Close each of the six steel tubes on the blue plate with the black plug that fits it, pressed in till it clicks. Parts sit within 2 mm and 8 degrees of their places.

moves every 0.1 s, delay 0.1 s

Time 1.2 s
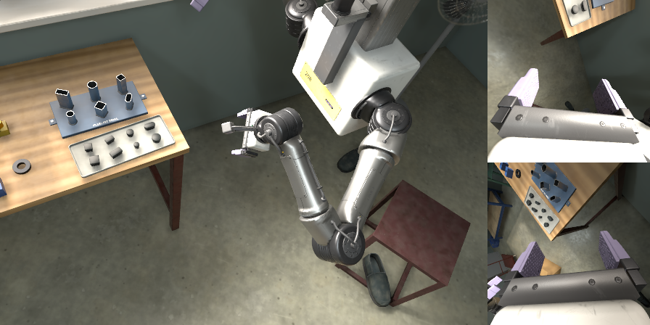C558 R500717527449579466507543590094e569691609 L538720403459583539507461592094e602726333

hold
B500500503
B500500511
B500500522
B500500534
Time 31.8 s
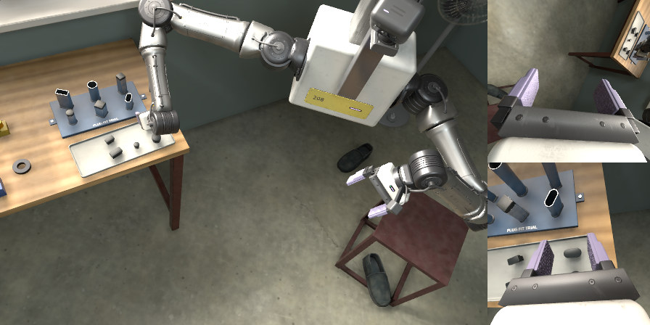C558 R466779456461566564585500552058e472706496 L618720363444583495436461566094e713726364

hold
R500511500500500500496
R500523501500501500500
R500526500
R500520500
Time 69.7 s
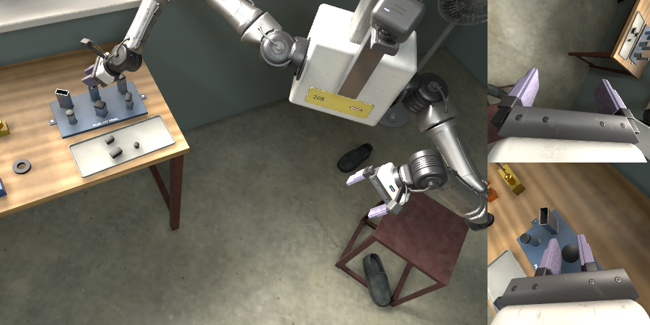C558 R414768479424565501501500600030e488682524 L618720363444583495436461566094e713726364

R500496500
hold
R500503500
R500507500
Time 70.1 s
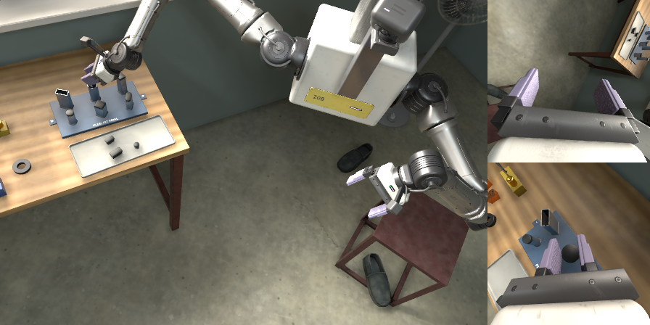C558 R414768479424565501501500600030e488682524 L618720363444583495436461566094e713726364

R500509499
R500509499
R500506499
hold
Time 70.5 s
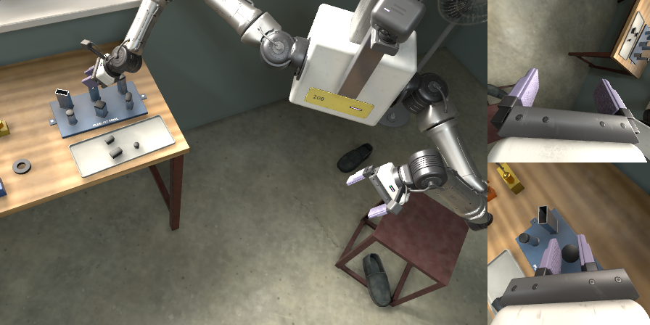C558 R414771479424565501501500600030e487684524 L618720363444583495436461566094e713726364

hold
hold
R500500499500500499512
Re501502502
hold
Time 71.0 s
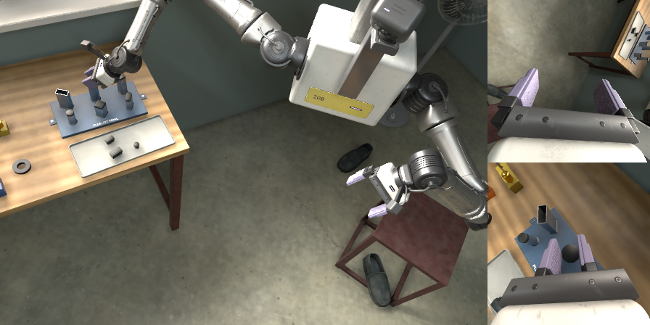C558 R414771479425566501501500600030e487684523 L618720363444583495436461566094e713726364

hold
R500500501
hold
R500498501
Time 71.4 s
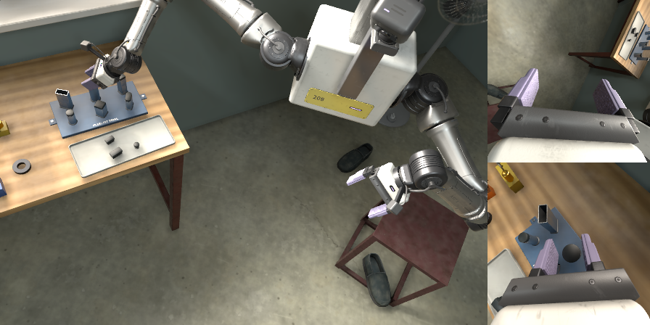C558 R414771479425566501501500600042e487684524 L618720363444583495436461566094e713726364

R500494500
R500492500500500501500
R500493501
R500496501
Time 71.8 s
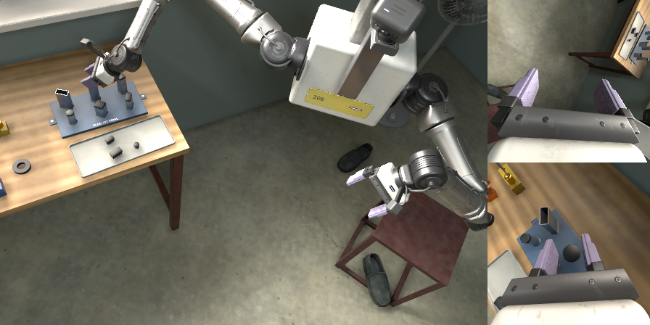C558 R414769479424565501501500600042e488683524 L618720363444583495436461566094e713726364

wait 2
R499500500500500500460
R500500500500500500460
R500500500500500500460
hold
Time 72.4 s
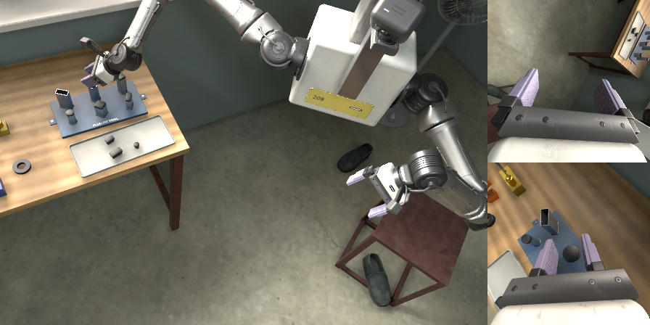C558 R414768479424565501501500600042e488683525 L618720363444583495436461566094e713726364

hold
R500500500500500500467
hold
hold
